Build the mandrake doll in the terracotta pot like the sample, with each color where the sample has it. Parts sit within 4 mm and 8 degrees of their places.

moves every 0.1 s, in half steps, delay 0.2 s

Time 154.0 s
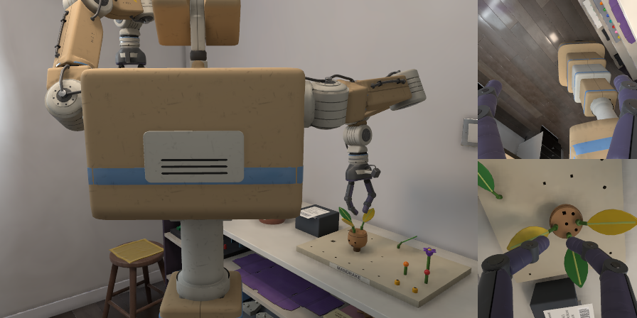C513 R596609549506599490405503470019t500482646i500518647e608515512 L416521565500600500600500501126t500575646i500426647e406460510

R542488497513592501500
R542490497510592503500
R544490496508592504500
R544494496507592507500
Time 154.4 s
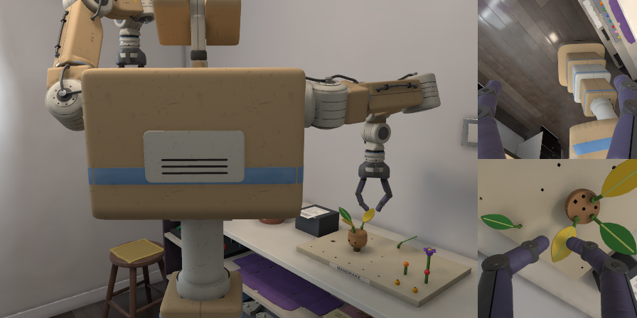C513 R606607549501600497407502537019t500482646i500518647e614517503 L417521565500600500600500501126t500575646i500426647e406460510

R542496497507592507500
R542502497506592508500
R542508497504590509500
R538516498504592512500e505508489
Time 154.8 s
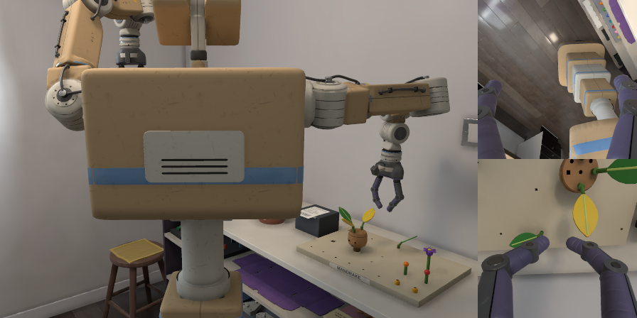C513 R617606549495600504458494591019t500482646i500518647e617520495 L416521565500600500600500501126t500575646i500426647e406460510

R533524499503592515500e503508493
R528530498502592516500e500512497
R521536495500592517500
R512544496500590517500
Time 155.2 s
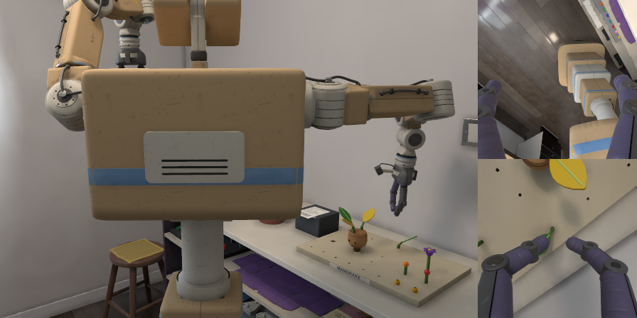C513 R624610549491599510516492598019t500482646i500518647e618521493 L416521565500600500600500501126t500575646i500426647e406461510

R508554497500580517500
R505564497501552512500
R500568497501524504500
R498552497501506502500
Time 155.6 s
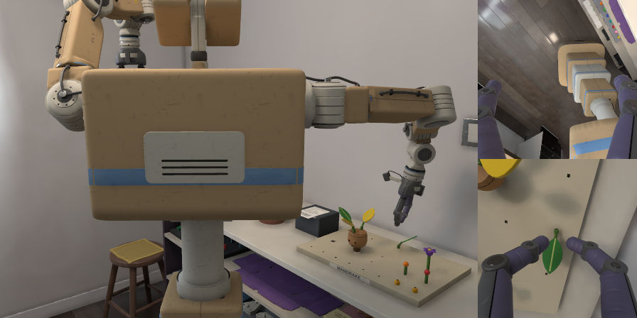C513 R628622549486598517575499566019t500482646i500518647e617527493 L416521565500600500600500501126t500575646i500426647e406461510

R498534497
R498514497
hold
hold
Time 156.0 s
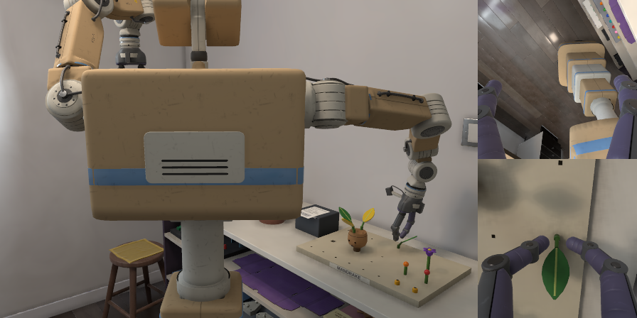C513 R628632549486597518579501562019t500482646i500518647e616531496 L416521565500600500600500501126t500575646i500426647e406461510

hold
R499502498
R499508498
R499516498
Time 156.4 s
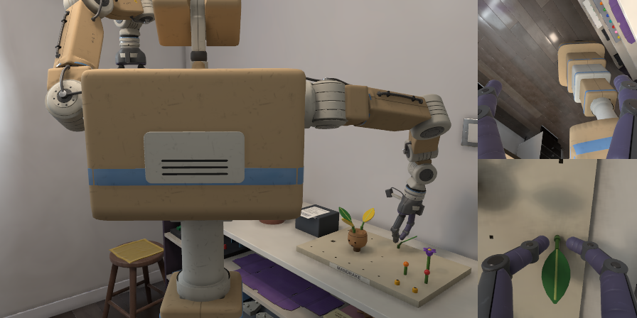C513 R628633549486597518579500562019t500482646i500518647e616531496 L416521565500600500600500501126t500575646i500426647e406461510

R500520497499502498500
R500518497
R499510498
hold
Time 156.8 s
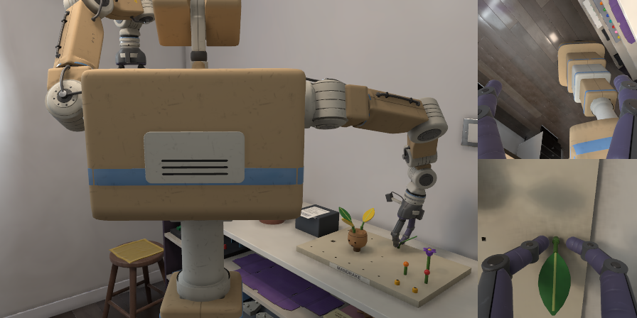C513 R628638549486598517579500561019t500482646i500518647e615534498 L416521565500600500600500501126t500575646i500426647e406461510

hold
hold
R495496496t500505500i500494499
R494498495
R495498496t500505500i500494500
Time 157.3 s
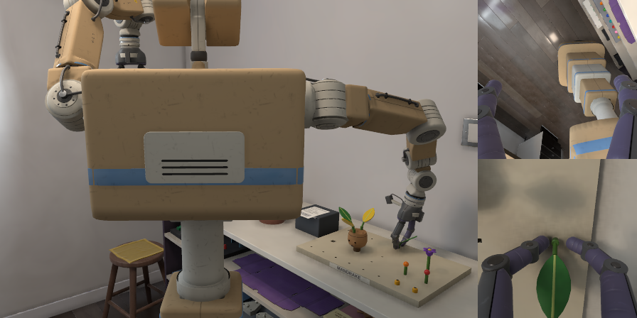C513 R628638549487598517579500561019t500483646i500518647e614534499 L416521565500600500600500501126t500575646i500426647e406461510

Rt500505500i500495500
Rt500505500i500495500
Rt500501499i500498499
Rt500503498i500493497
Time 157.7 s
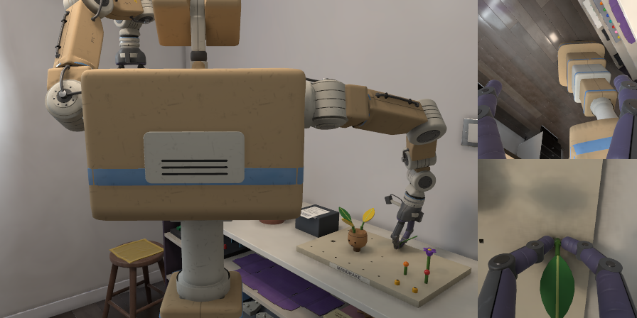C513 R628639549487598517579500561007t500489646i500512647e615534498 L416521565500600500600500501126t500575646i500426647e406461510

R498496497t500506497i500489495
R498490497i500490496
R498484497
R498474497 L497498495
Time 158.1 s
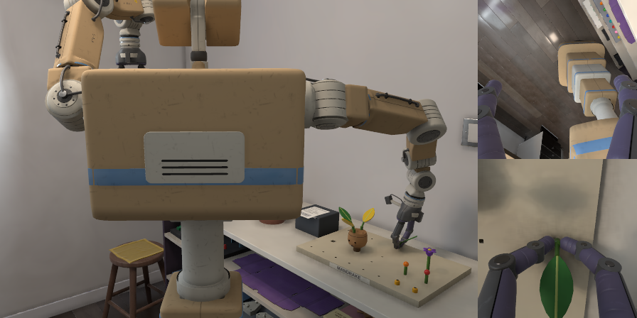C513 R628638549487598517579500561004t500489646i500510646e615534498 L417521565500600500600500501126t500575646i500426647e406461510

R497460500
R497436500
R497418500
R498420497
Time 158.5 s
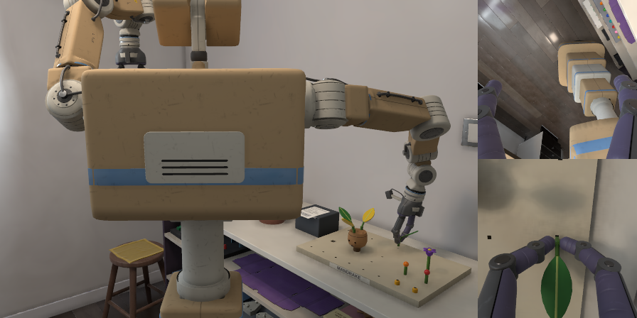C513 R628632549487598517579500561004t500490646i500510646e616532496 L416521565500600500600500501126t500575646i500426647e406461510

R499430498
R499448498
R500468500
R500484500
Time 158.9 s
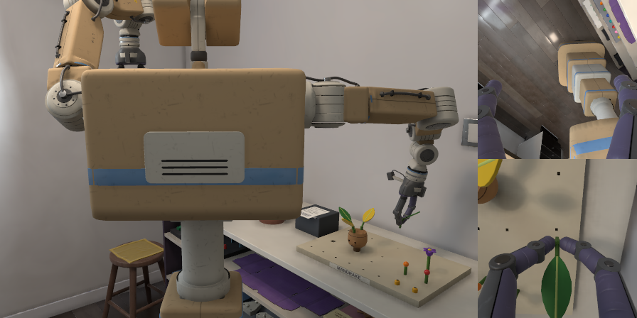C513 R628617549487597518579500561004t500490646i500510646e618526491 L416521565500600500600500501126t500575646i500426647e406461510

hold
hold
hold
B501502497
B504508487
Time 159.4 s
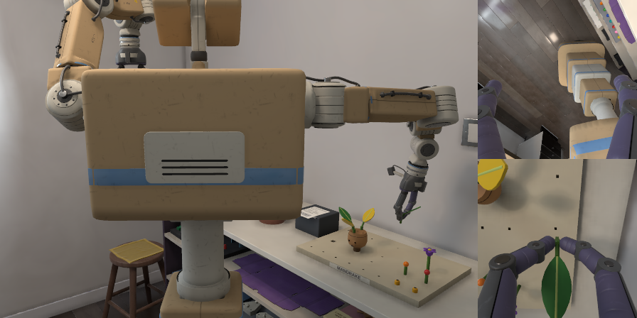C513 R629615549487598517579500561004t500490646i500510646e618525490 L416521565500600500600500501126t500575646i500426647e406461510

B508516472
B512524458
B516531446
B519537435
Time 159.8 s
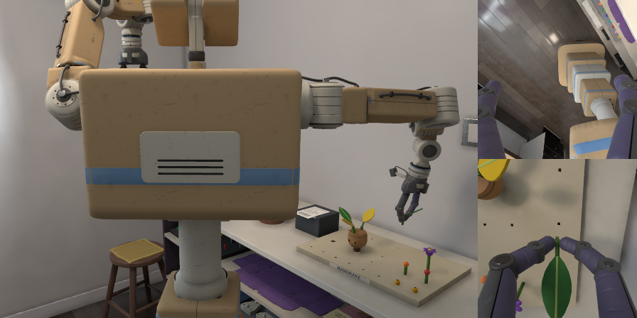C513 R629615543487598518582500557004t500490646i500510646e614525483 L418521570500600500600500495126t500575646i500426647e403461518

B522540428
B523542425
B523542426
B522541427
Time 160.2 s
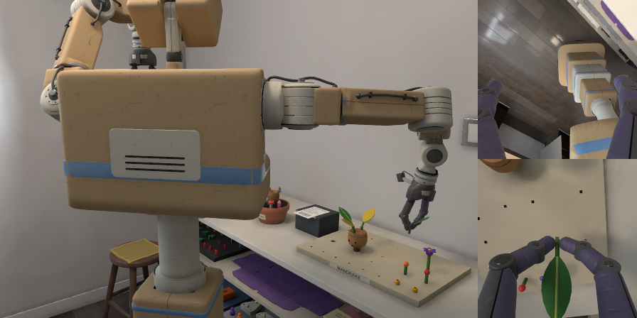C513 R626615525491598520591500542004t500490646i500510646e603525470 L422521586500600500598500479126t500575646i500426647e400461535

B520537433
B517532442
B514527453
R498498497 B510519467
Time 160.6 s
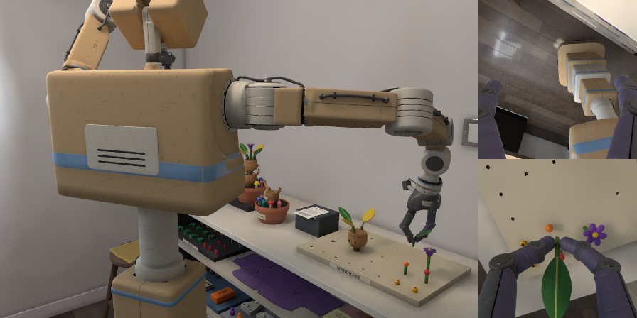C513 R618615500496598522598500520004t500490646i500510646e581525450 L434521607500600500590500457126t500575646i500426647e401461564

B505510483
hold
hold
hold
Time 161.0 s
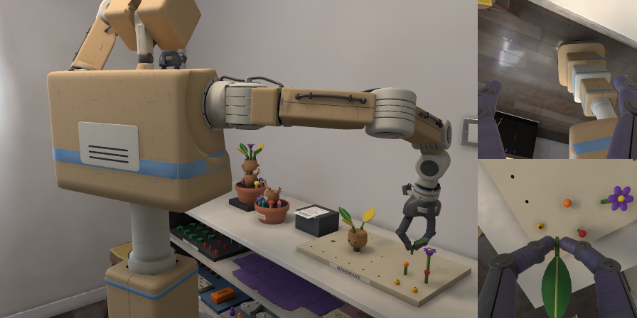C513 R613615492497598522599500512004t500490646i500510646e575525446 L439521614500600500586500450126t500575646i500426647e402460571

hold
hold
hold
hold
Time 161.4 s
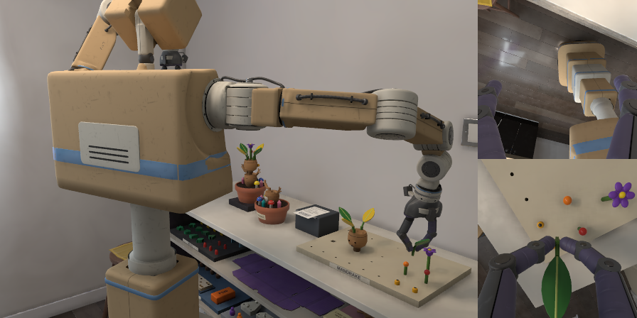C513 R613615492497598522599500512004t500490646i500510646e575525446 L439521613500600500586500450126t500575646i500426647e402461571

hold
R492492516500498500500
R483486539500494500500
R472478571499482498500
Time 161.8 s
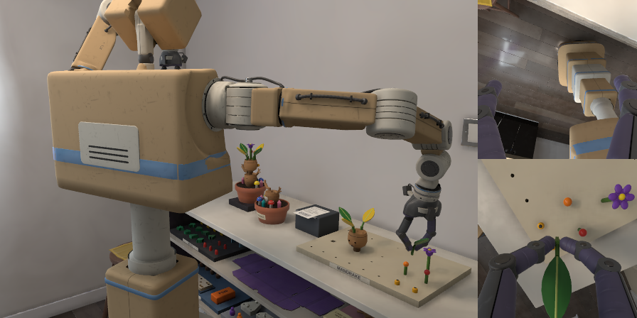C513 R613615492497598522599500512004t500490646i500510646e575525447 L439521613500600500586500450126t500575646i500426647e402461571

R464474591499472498500
R461472601497466500500
R459472605498462501500
R460470609498460501500
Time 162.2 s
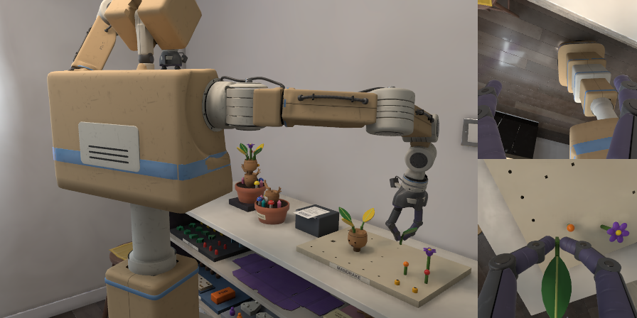C513 R608611508495598520596500527004t500490646i500510646e577524458 L439521614500600500586500450126t500575646i500426647e402461571

R459472605500462500500
R462480598500468500500
R465494586500472500500
R475520562500482500500
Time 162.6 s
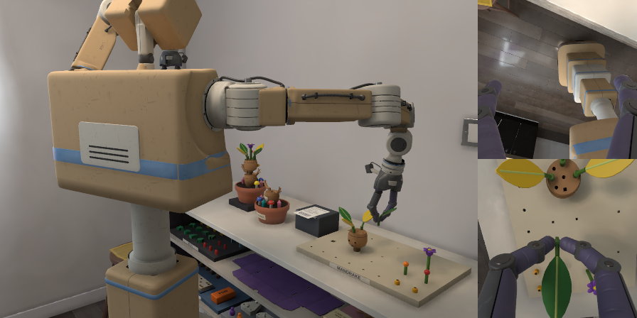C513 R600606530489598517585500552004t500490646i500510646e576522479 L439521614500600500586500450126t500575646i500426647e402460571

R484540533502492499500
R493538510502498499500
R494528499
R496514498
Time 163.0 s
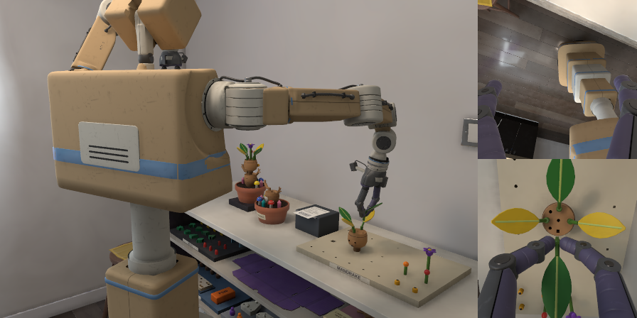C513 R596610541487598516579501561004t500490646i500510646e573524489 L439521614500600500586500450126t500575646i500426647e402460571

hold
hold
hold
hold
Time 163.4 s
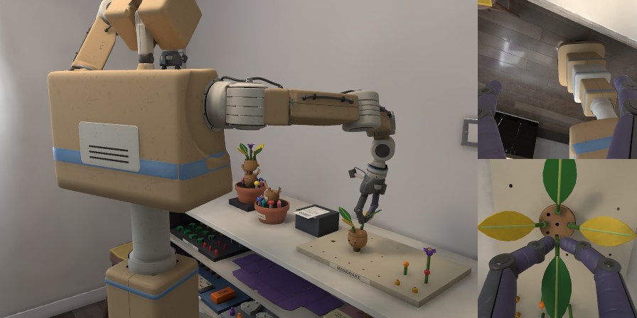C513 R596615542487598516579501561004t500490646i500510646e572527491 L439521613500600500586500450126t500575646i500426647e402460571

hold
R495496496
Re498494504
R495496496
hold
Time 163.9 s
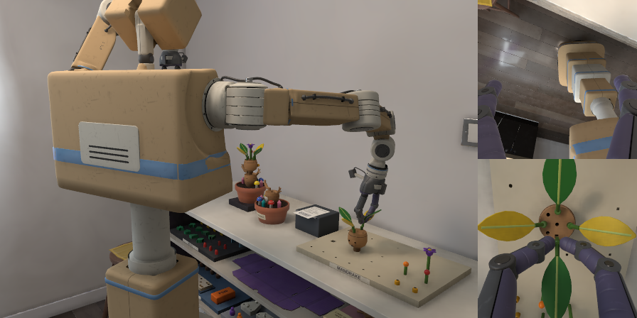C513 R596615542487598516579500561004t500490646i500510646e573526490 L439521613500600500586500450126t500575646i500426647e402460571

hold
R493500497499500498500
R493506497498500497500
R494508499497500495500
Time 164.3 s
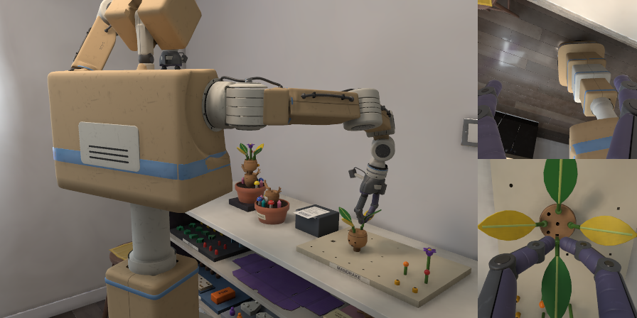C513 R596615541487598516579500561004t500490646i500510646e573526490 L439521613500600500586500450126t500575646i500426647e402461571

R494506499498500494500
R494502499
hold
hold
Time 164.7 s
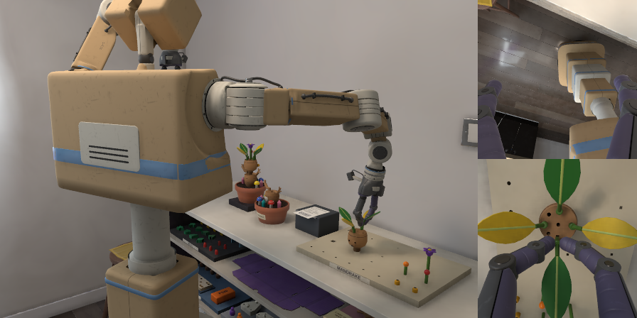C513 R596617541490599514579499561004t500490646i500510646e573527490 L439521614500600500586500450126t500575646i500426647e402461571

hold
R497498500499502498500
R497504500
R496506498498500497500
R496506498
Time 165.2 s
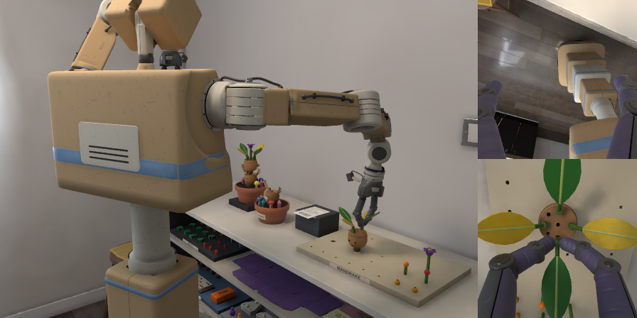C513 R596617542491599514579499561004t500490646i500510646e573527490 L439521613500600500586500450126t500575646i500426647e402461571

R496502498
R496500498
R496500498
R496500498
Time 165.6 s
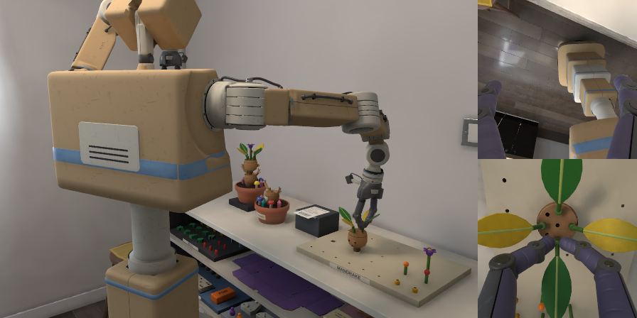C513 R596619542492599513579498561004t500490646i500510646e572528491 L439521613500600500586500450126t500575646i500426647e402461571

R496500498
R496500498
R496500498
R496502498
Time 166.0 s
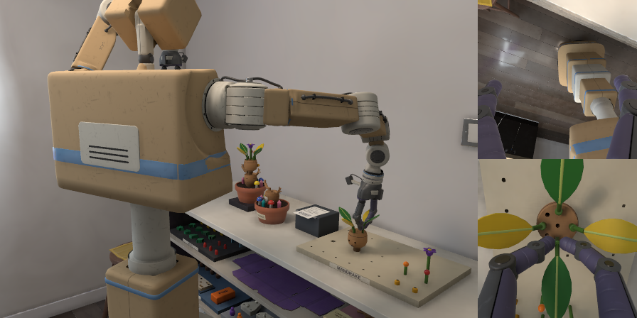C513 R596620542492599513579498561004t500490646i500510646e572528491 L439521613500600500586500450126t500575646i500426647e402460571

R498504497
R498504497
R496502498
R494500499
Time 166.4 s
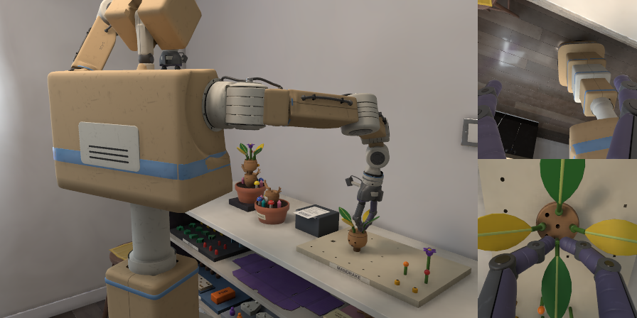C513 R596621541492599513579498561004t500490646i500510646e572529491 L439521613500600500586500450126t500575646i500426647e402461571

hold
hold
Ri500494498
R496494498t500502499i500497499
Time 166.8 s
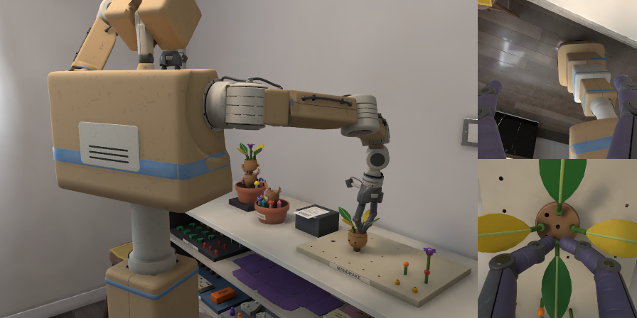C513 R596622541492599513579498561004t500490646i500510646e572530491 L439521613500600500586500450126t500575646i500426647e402461571

Rt500499500i500501500
Rt500497500i500503500
Rt500495500i500504500
R496494498t500492500i500508500
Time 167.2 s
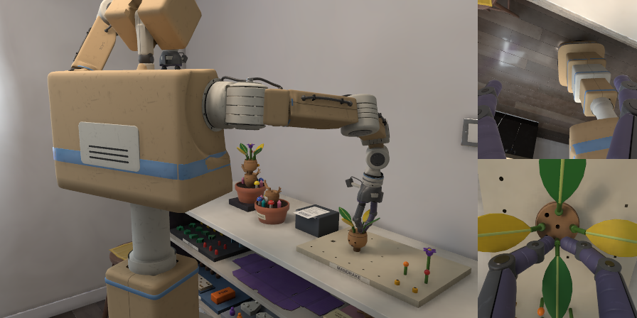C513 R596622541492599513579498561007t500488646i500512647e572530491 L439521613500600500586500450126t500575646i500426647e402461571

R496480498
R496462498
R497444495500498500500
R500434490500494497500
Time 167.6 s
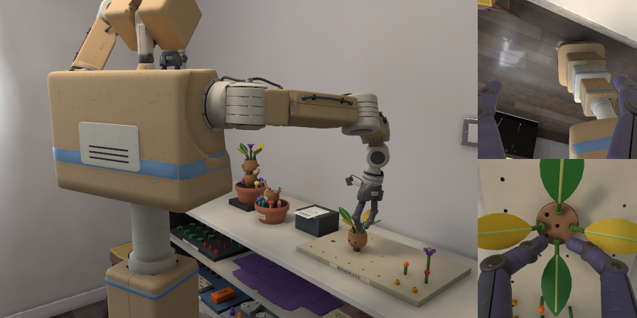C513 R596618541492599513579498561022t500480646i500519647e572528490 L439521614500600500586500450126t500575646i500426647e402461571

R511438470499484491500
R525450445495472486500
R535470424492460481500
R541484412489452478500
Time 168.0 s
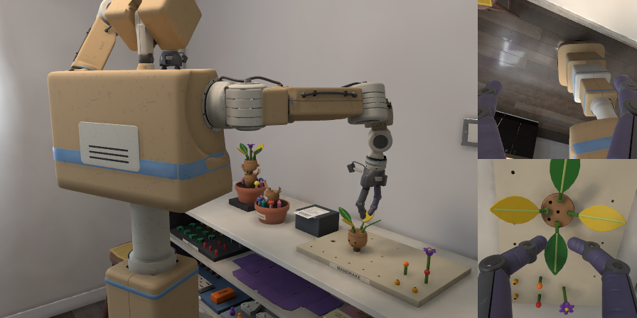C513 R599607536497599512572494570023t500480646i500519647e575521483 L439521613500600500586500450126t500575646i500426647e402460571

R543494408487450478500e507482448
R543504411485450479500
R538518422483454480500
R530534435485458482500
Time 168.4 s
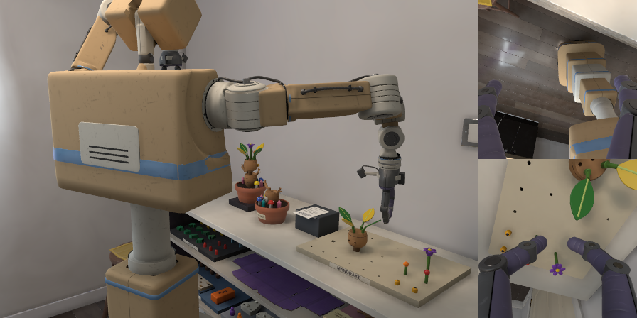C513 R609606517509599504542492590023t500480646i500519647e577517471 L439521613500600500586500450126t500575646i500426647e402461571

R520554452485464486500
R511568468487470489500
R506570484493482493500
R501566494
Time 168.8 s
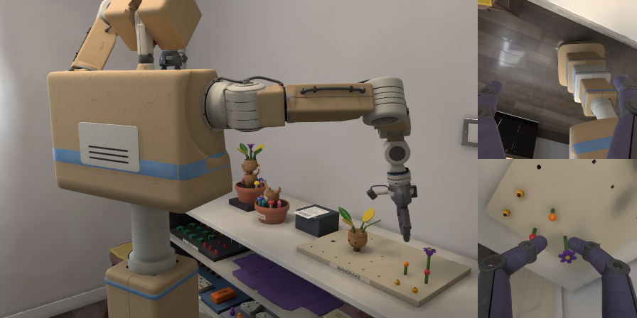C513 R614615507518598498518498598023t500480646i500519647e577520467 L439521613500600500586500450126t500575646i500426647e402461571

R497548500
R496528498
R496510498
hold
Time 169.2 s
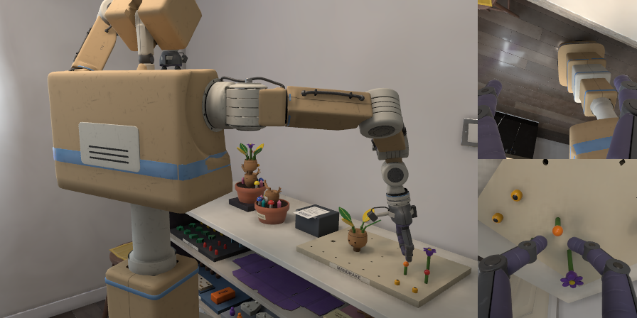C513 R615627506520598497513501599023t500480646i500519647e577526470 L439521614500600500586500450126t500575646i500426647e402461571

hold
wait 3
R498496501
hold
hold
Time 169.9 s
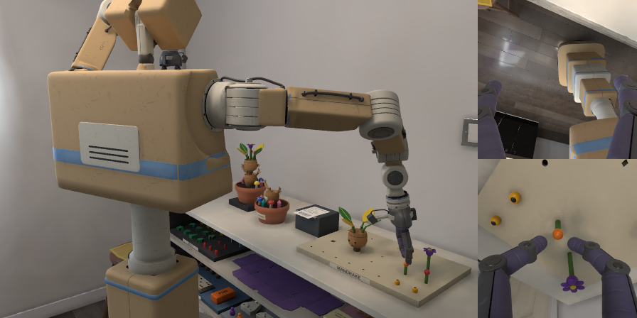C513 R615628506520598497513500599023t500480646i500519647e577527470 L439521613500600500586500450126t500575646i500426647e402461571

hold
R496504498
R496512498
R496524498
R497530500
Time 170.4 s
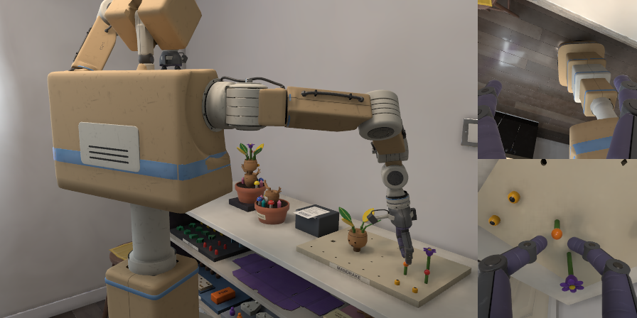C513 R615629506520598497513500599023t500480646i500519647e577528471 L439521613500600500586500450126t500575646i500426647e402461571

R497524500
R497514500
hold
R497498500
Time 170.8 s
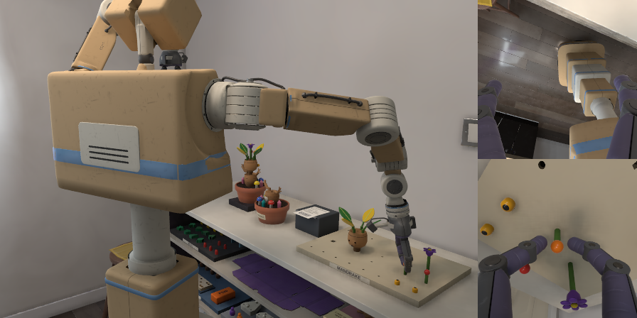C513 R615635506520598497513500599023t500480646i500519647e576531473 L439521613500600500586500450126t500575646i500426647e402461571

hold
hold
R496498498t500504500i500495500
R496500498
Rt500504500i500495500
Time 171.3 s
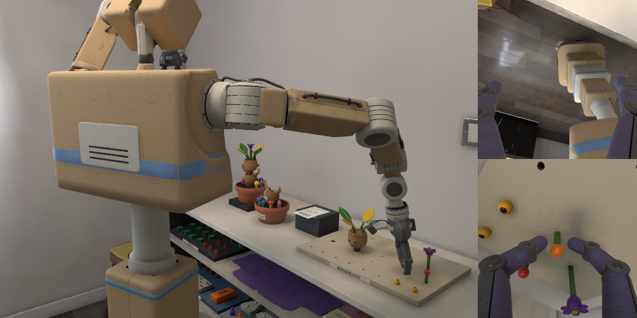C513 R615636506520598497513500599021t500481646i500519647e576532473 L439521613500600500586500450126t500575646i500426647e402461571

Rt500504500i500495500
Rt500504500i500495500
Rt500504500i500495500
Rt500504500i500495500
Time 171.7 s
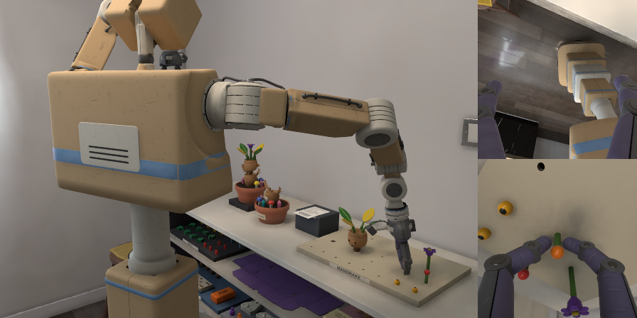C513 R615637506520598497513500599009t500486646i500512647e576532473 L439521613500600500586500450126t500575646i500426647e402461571

Rt500502500i500497500
Rt500503498i500494497
Rt500507497i500488494
R497490500t500510495i500484492
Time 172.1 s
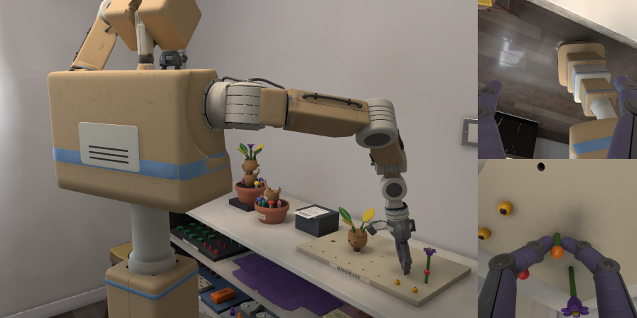C513 R615637506520598497513500599006t500488646i500511647e576532473 L439521613500600500586500450126t500575646i500426647e402461571

R497482500
R497468500t500510495
R496454498t500510496
R496426498500496500500
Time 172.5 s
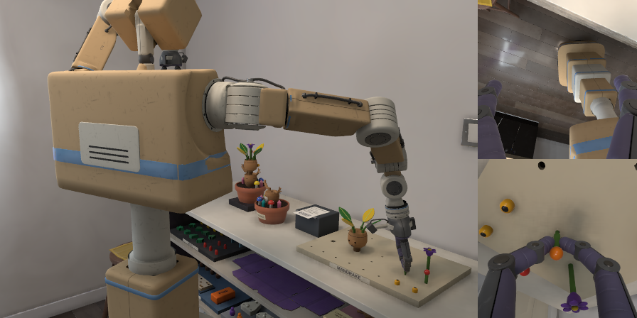C513 R615635506521598497513500599003t500489645i500509646e576531473 L439521613500600500586500450126t500575646i500426647e402461571

R494404502498486501500
R486394515497466502500
R475402530496446505500
R463420551496434505500
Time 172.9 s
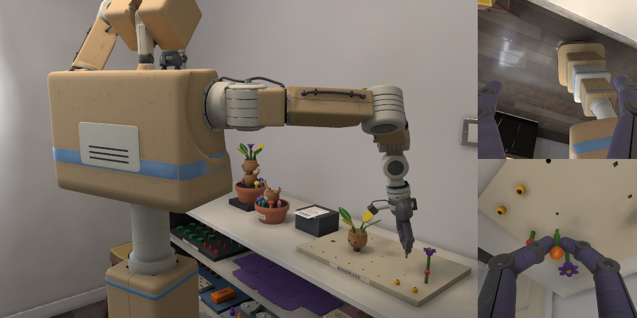C513 R614616507520598499501500600003t500489645i500509646e577522466 L439521613500600500586500450126t500575646i500426647e402461571

R452440568498432504500
R441458583498426501500
R436474587498426501500e495480552
R434484591500426500500e493484559
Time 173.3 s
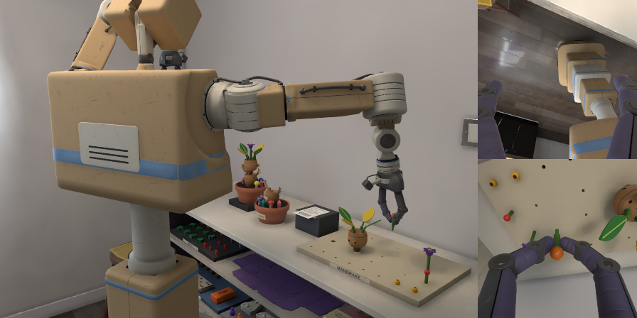C513 R607604518517598506459501591003t500489645i500509646e577517467 L439521613500600500586500450126t500575646i500426647e402461571

R434492591502426499500e489486561
R441508579502434499500
R450524565503448498500
R467544543503468498500
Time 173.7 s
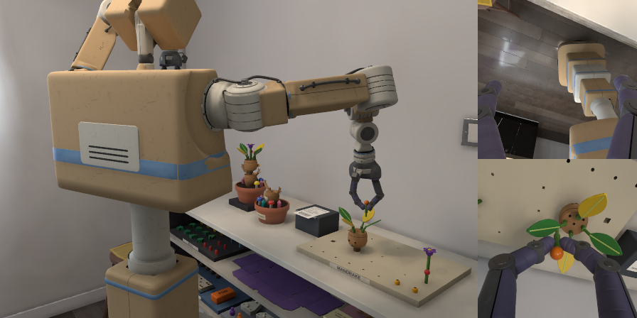C513 R594602537512598513418502557003t500489645i500509646e576513477 L439521614500600500586500450126t500575646i500426647e402461571

R483556522502486499500
R493548505
R496532501
R498514497
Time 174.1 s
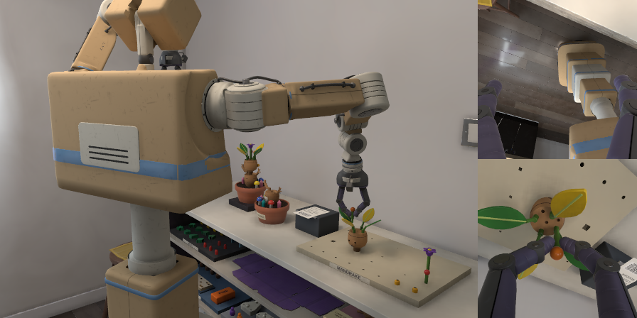C513 R588612546510598516408503539003t500489645i500509646e574517486 L439521613500600500586500450126t500575646i500426647e402461571

hold
hold
hold
R497498500
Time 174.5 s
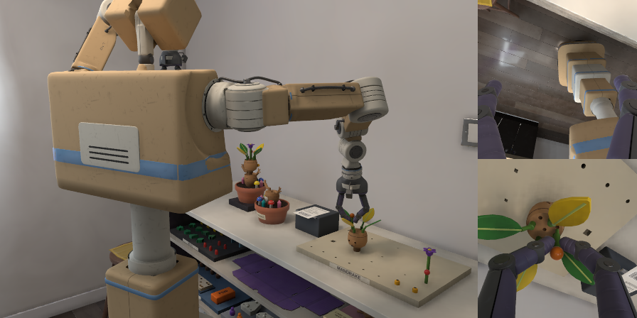C513 R588616546510598517408503539003t500489645i500509646e574520487 L439521613500600500586500450126t500575646i500426647e402461571

R497502500503500500500
R497506500504500502500
R498504497
R496502498
R497500500
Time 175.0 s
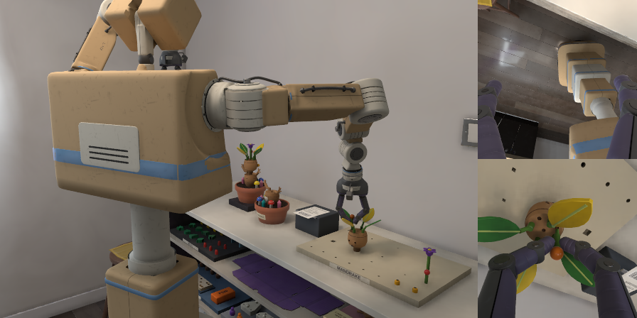C513 R588617546509598518408501539003t500489645i500509646e574521486 L439521613500600500586500450126t500575646i500426647e402461571

R497500500
R497500500
R496502498
R497504500
